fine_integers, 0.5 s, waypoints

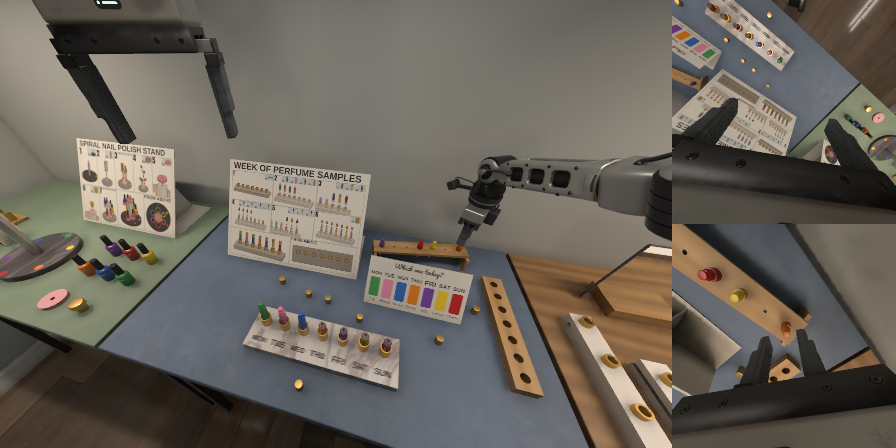R 524 -447 108, 0 0 -100, 61 -79 0, 32. L 431 130 462, 0 0 -100, 0 100 0, 110. Base. Camera 124 -13 548, 76 -12 -64, -16 -99 0
52360,-44697,10761,29706,10193,-81,3183,43119,13046,46197,-10,31415,-1,11000,0,0,0

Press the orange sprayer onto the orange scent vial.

52488,-44937,10630,29724,10100,47,3183,43083,13028,46208,-8,31416,4,11000,-10,-2,2
